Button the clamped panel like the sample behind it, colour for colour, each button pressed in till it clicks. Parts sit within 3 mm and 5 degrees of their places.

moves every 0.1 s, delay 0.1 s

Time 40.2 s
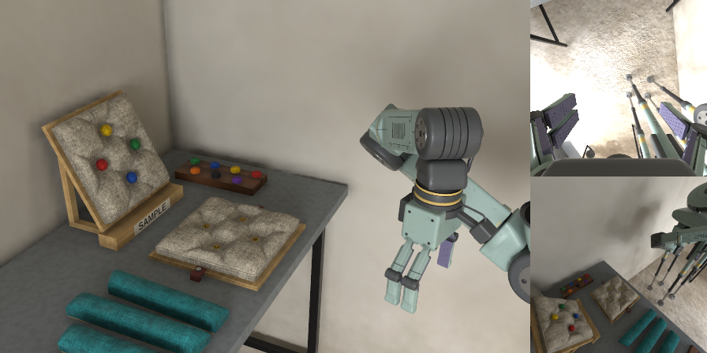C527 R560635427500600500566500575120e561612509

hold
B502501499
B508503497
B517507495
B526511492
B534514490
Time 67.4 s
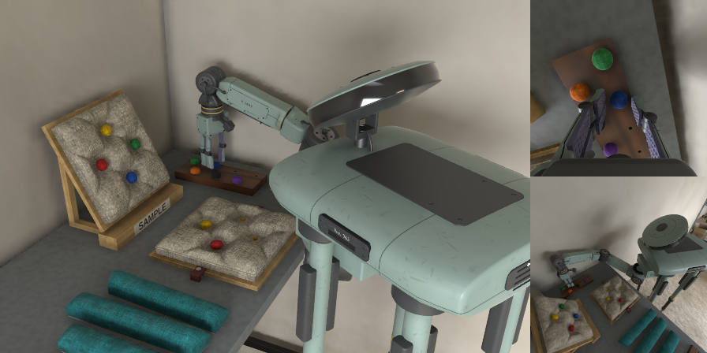C527 R462691649500600500570500571042e536661610

hold
hold
R500500500500500500478
hold
hold
hold
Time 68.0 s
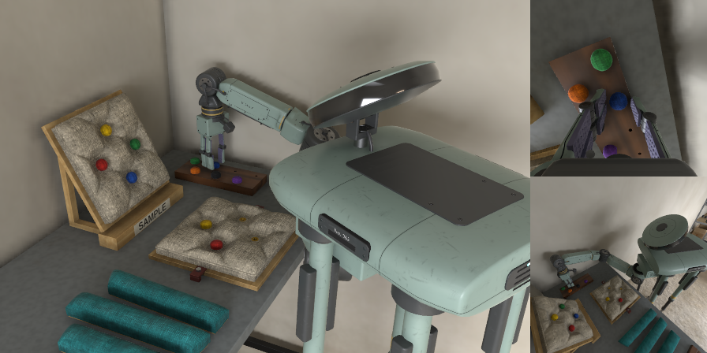C527 R462691649500600500570500571037e537662610

hold
hold
hold
hold
R500500500500500500490
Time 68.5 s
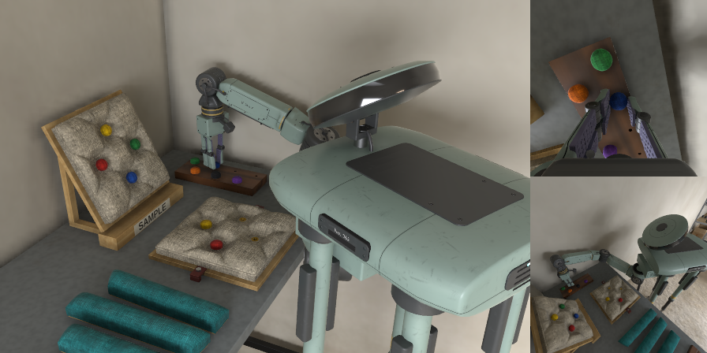C527 R462691649500600500570500571027e537662610

hold
hold
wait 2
R500491500
R500481499
R502472493
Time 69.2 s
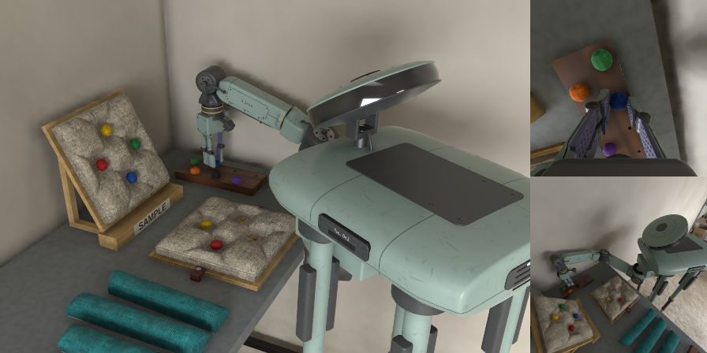C527 R462689649500600500570500571027e536661610

R505469485
R510473470500498500500
R514483457500495500500e528489494
R516492450500494500500
R517498448499494500500
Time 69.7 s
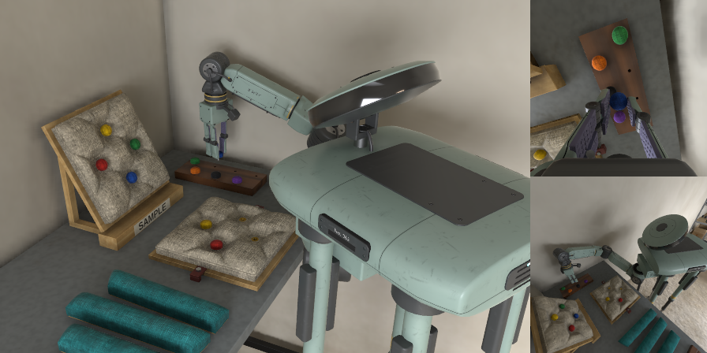C527 R466676634500600501567499574027e542654607

R517500448498494499500
R517501447498494499500
R516501447499494500500
R516501447499494500500
R517500447498494499500e516497494
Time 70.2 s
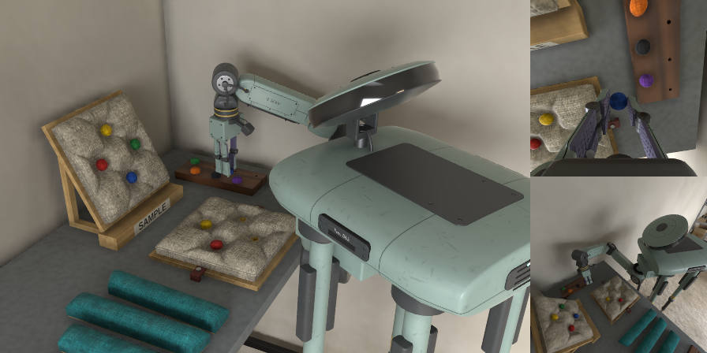C527 R475676606499600502558499581027e557654604

R517500447498494499500e514496494
R516501447498494500500e512496494
R516501447499494500500
R517500447499495500500
R516500447498494499500e505491494
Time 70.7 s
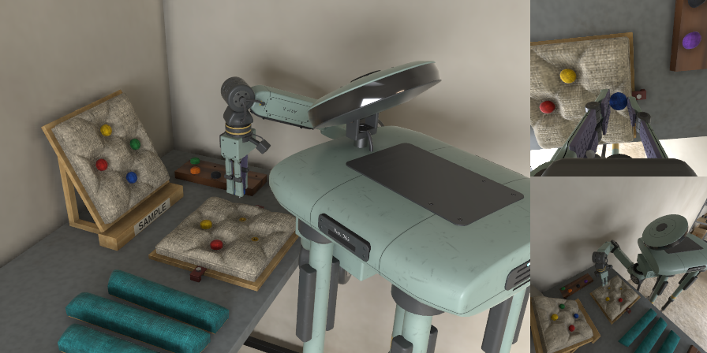C527 R485676578500600502549499587027e564651601

R517501446498494499500
R516502449499495500500
R514507455499496500500e501492495
R511512464e501493495
R507514478
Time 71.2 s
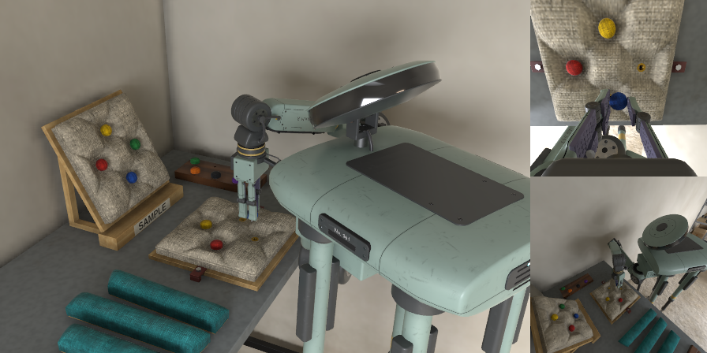C527 R493679551500600501541499591027e566645597

R503512490
R500508497
R500503499
hold
hold
R500505500
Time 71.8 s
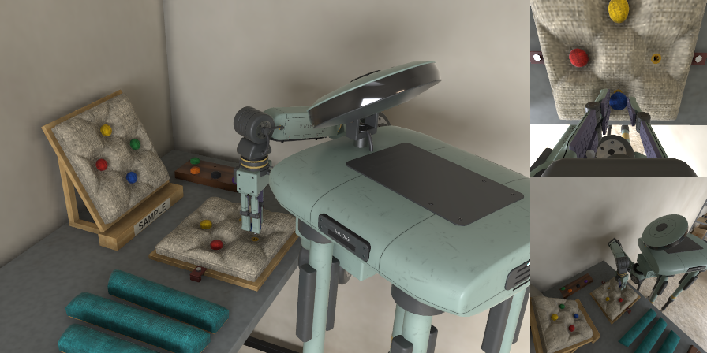C527 R494682548500600500541500591027e566646597

R500511500
R500513500
R500511500
R500509500
R500509500
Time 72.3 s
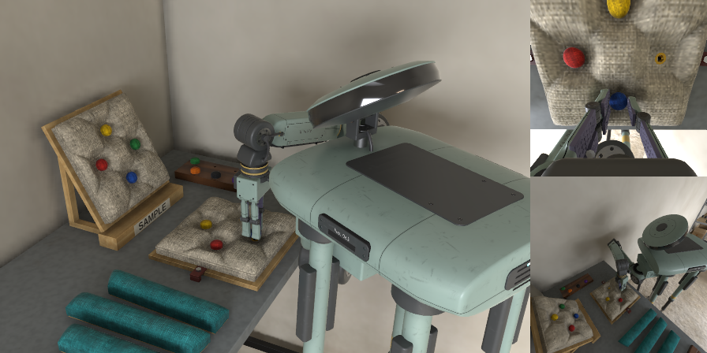C527 R494687548500600500541500591027e566648598

R500509500e503500499
R500508500e503500499
R500508500
R500510501
hold
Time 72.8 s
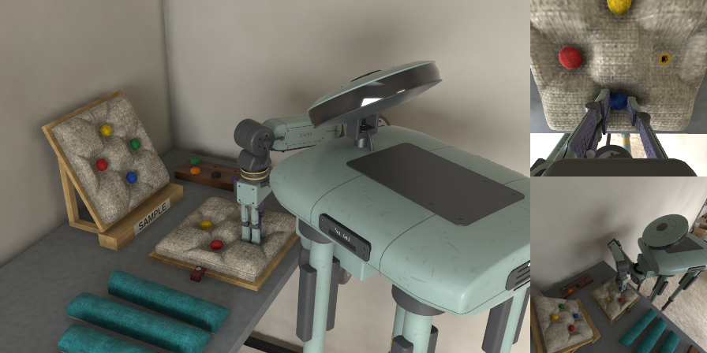C527 R494690548500600500541500591027e566648598

hold
R500507500
R500504500
R500502500
R500500500
R500499500
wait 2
R500499500500500500510
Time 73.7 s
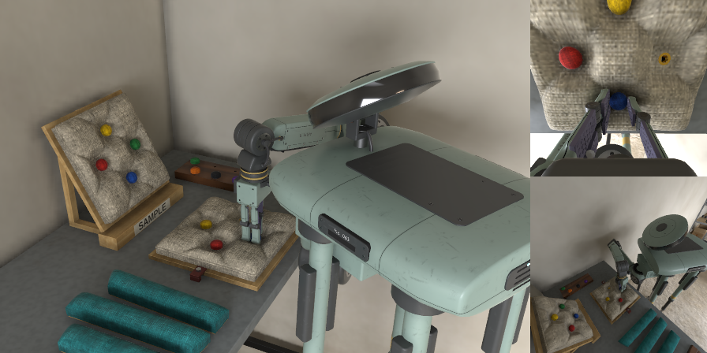C527 R494690548500600500541500591027e566649598

R500499500500500500506
hold
hold
R500494501500500500508
R499484502
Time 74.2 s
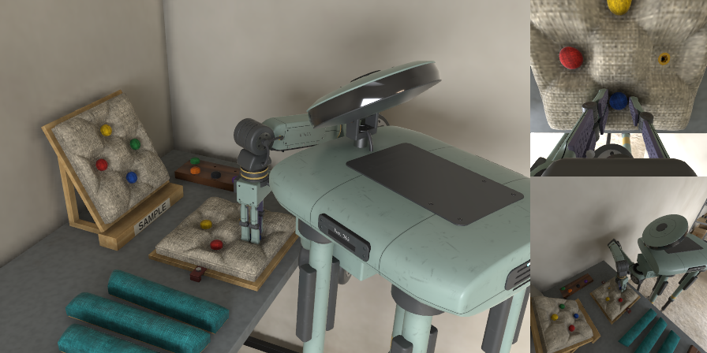C527 R494689548500600500541500591034e566649598

R495478513e498495498
R487479530e497500501
R481486543500502500500e496505504
R478494549500505500500e494506505
R477498552501507500500e493505506
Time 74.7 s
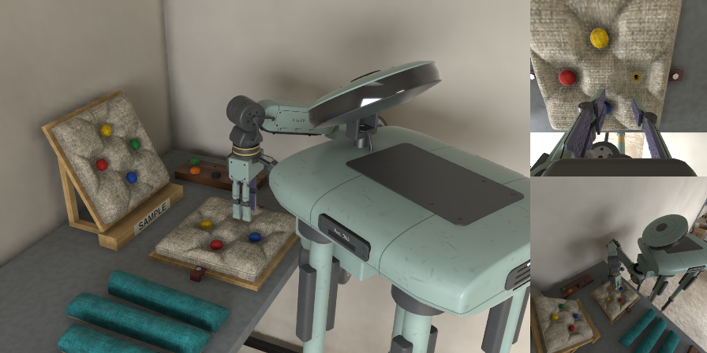C527 R488680562500600499543501590042e565649599

R477500552501508500500e492505506
R477501552501508500500e490504505
R477501552501508501500e488503505
R477500552501508501500e485502506
R476500553501508501500e482501506
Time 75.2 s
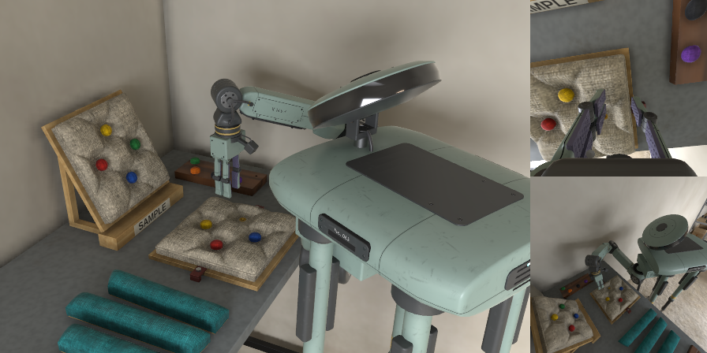C527 R476680589500600499555501583042e560651602

R476501553502508500500
R477501551502508500500
R477500552501508501500
R477500553501508501500
R477500551501508500500
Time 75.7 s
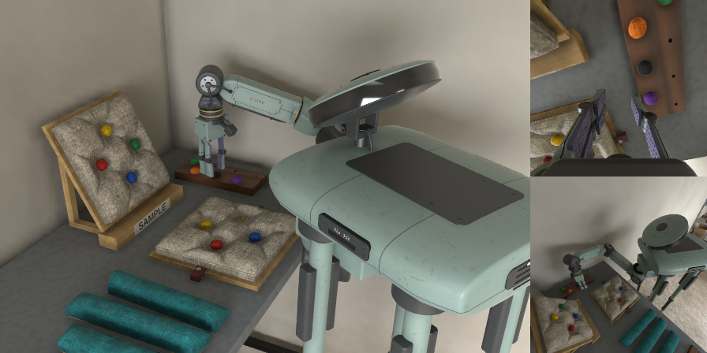C527 R463680617500600499567501574042e548652605

R476500551502508500500
R476501553502508501500
R476502553502508501500
R478504550501508501500
R481507542501508500500
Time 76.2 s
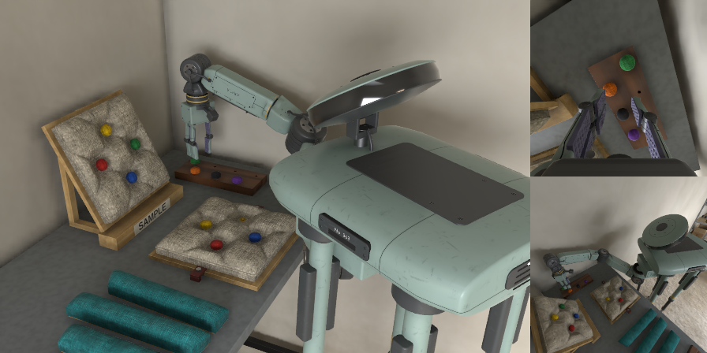C527 R451680645500600499577501563042e527653606

R485510532502506500500
R491512518
R496509508
hold
hold
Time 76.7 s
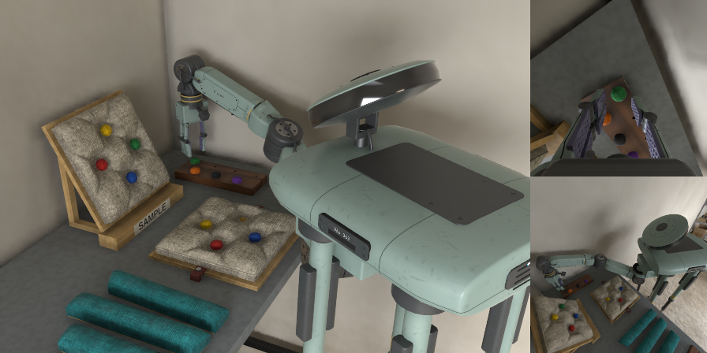C527 R446685656500600499581500558042e512656604

hold
R500506500
R500512500
R500514501
R500512500
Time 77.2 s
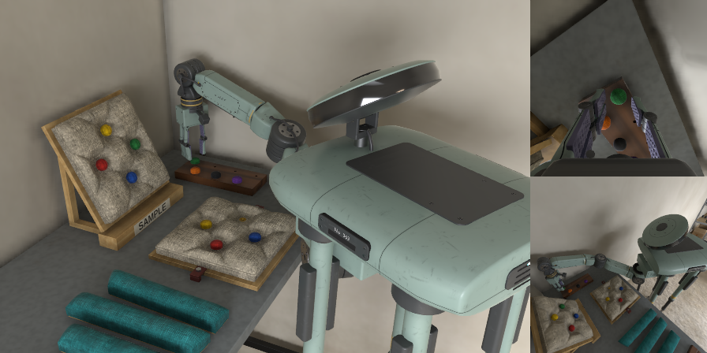C527 R446688656500600500581500558042e514657605

R500509500
R500506500
hold
hold
R500500500
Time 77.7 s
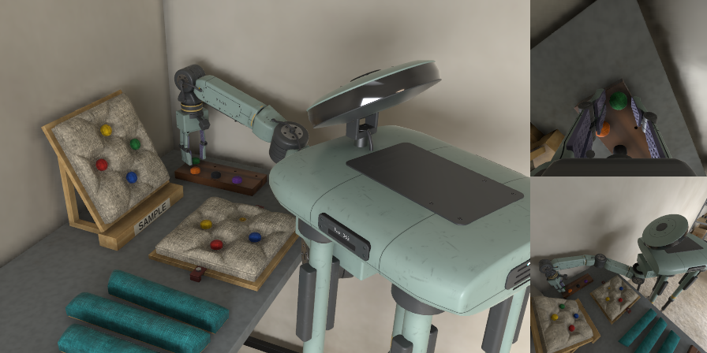C527 R446691656500600500581500558042e516659606

R500500500500500500478
hold
hold
hold
hold
hold
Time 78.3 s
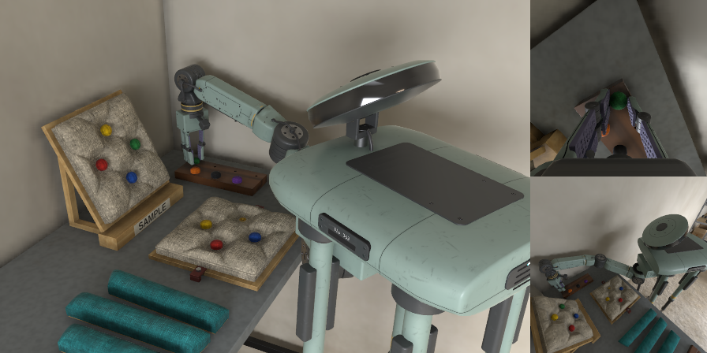C527 R446691656500600500581500558028e516659606

hold
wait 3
R500491500
R500482499
R502472494
R506468486
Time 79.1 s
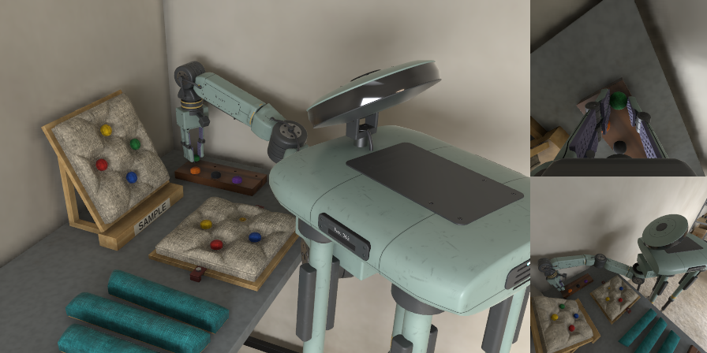C527 R446688656500600500581500558027e514657605

R513474472500496500500
R520483459500492500500
R524492452499490500500
R524497450498490500500
R523501449498490499500e542497498
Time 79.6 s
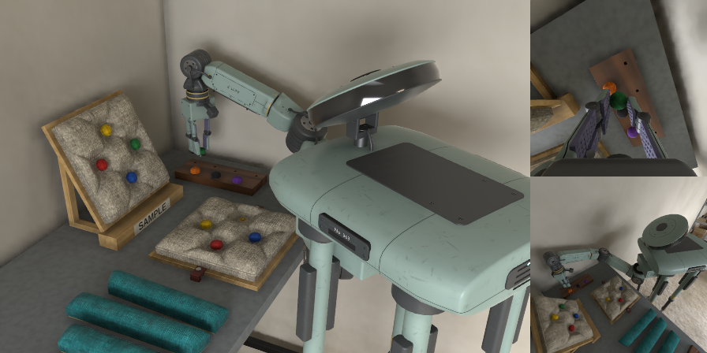C527 R454676640500600502575499566027e530651605

R524501449499490499500e537497497
R523500450499490499500e532500497
R524500449498490500500e530501497
R523500449498490500500e526501496
R523500449498490499500e523501496
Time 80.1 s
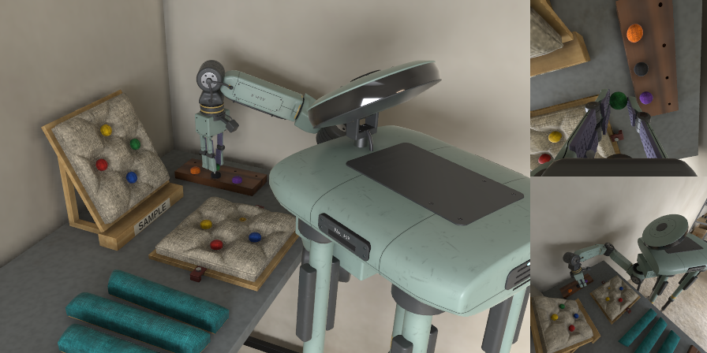C527 R466676613500600501562499578027e549650604

R523501450499490499500e520502496
R524501449499490500500e519501495
R523501449498490500500e516501495
R522501451498490499500e513500496
R520506457e511501497
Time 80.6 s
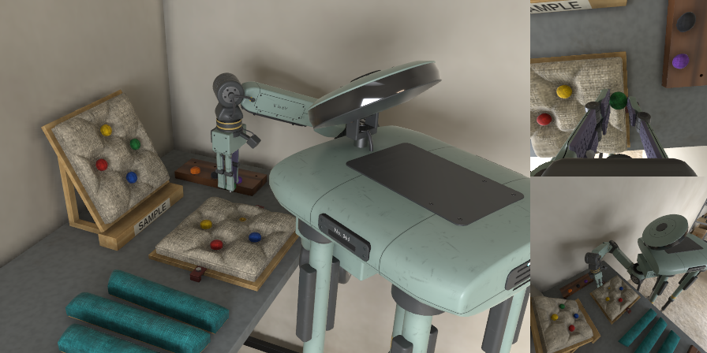C527 R479676586499600501547499588027e561650601

R516511466e510501497
R510514478
R504512490499499500500
R501507497
hold
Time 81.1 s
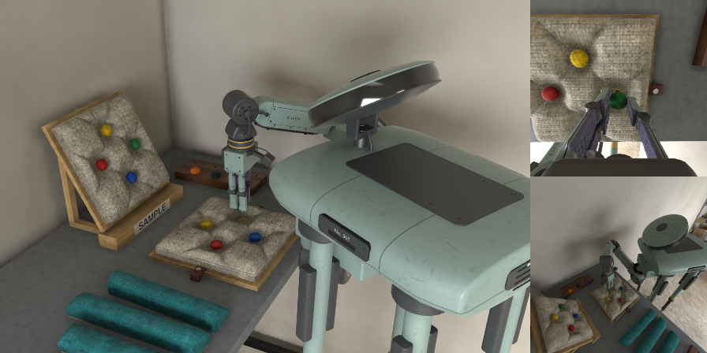C527 R486681571500600500542500591027e565651600

R500501500
hold
hold
hold
R500505500
R500511500
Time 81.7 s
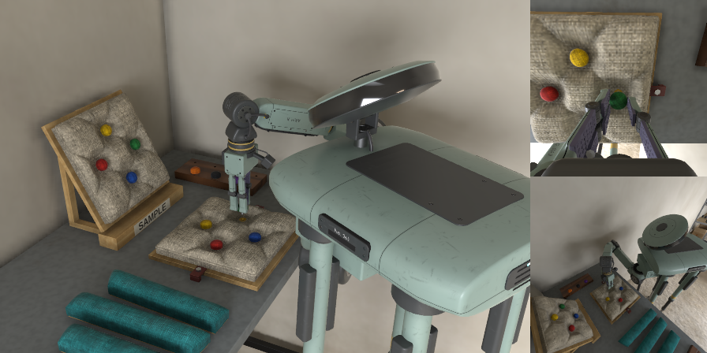C527 R486682571500600500541500591027e565652601

R500513500
R500511500
R500509500
R500509500
R500508500
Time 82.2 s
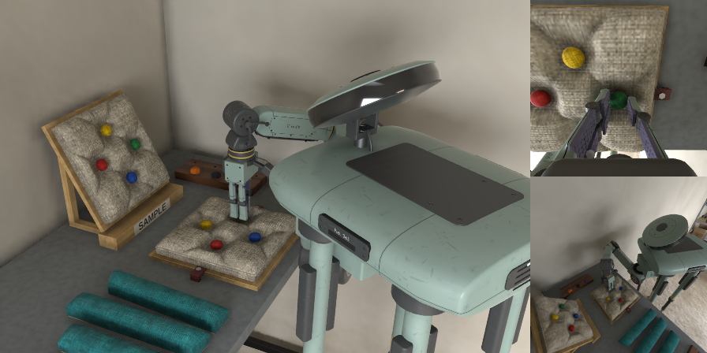C527 R486688570500600500541500591027e566655602

R500507500
R500507500
R500509500e502501499
hold
hold
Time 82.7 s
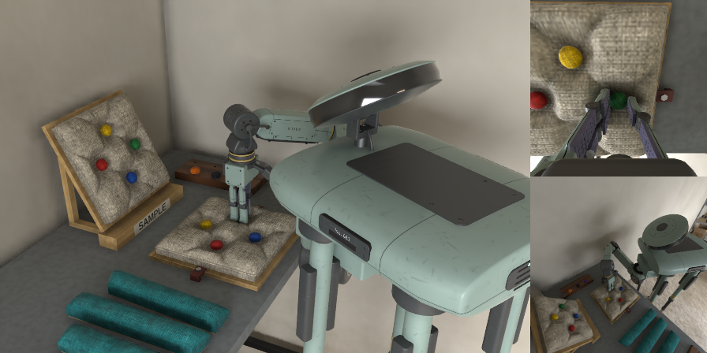C527 R486690570500600500541500591027e567655602

R499506501
R499503500
R500501500
R500499500
hold
